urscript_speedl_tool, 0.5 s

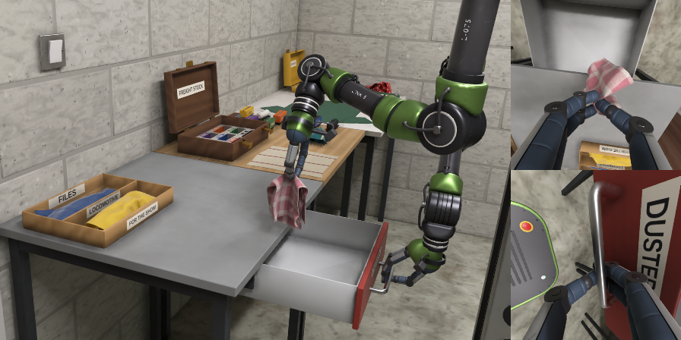R 375 688 1199, -62 74 25, -69 -67 27, 0, tips 0 2 142, 12 4 146, -12 6 146. L 108 418 1207, -9 99 11, -35 7 -93, 0, tips 0 8 145, 12 -4 146, -12 -4 147. Base. Camera 1381, 2 33 94, 100 -5 0

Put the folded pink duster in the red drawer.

speedl(in_tool([0.001, 0.000, 0.000, 0.00, 0.00, 0.00]), a=5) # right
rq_move(255) # right
set_thumb([0.000, 0.000, 0.000]) # right
set_index([0.000, 0.000, 0.000]) # right
set_middle([0.000, 0.000, 0.000]) # right
speedl(in_tool([0.118, 0.054, 0.038, -0.06, -0.02, -0.19]), a=5) # left
rq_move(254) # left
set_thumb([0.000, 0.000, 0.000]) # left
set_index([0.000, 0.000, 0.000]) # left
set_middle([0.000, 0.000, 0.000]) # left
set_base([0.000, 0.000, 0.000])
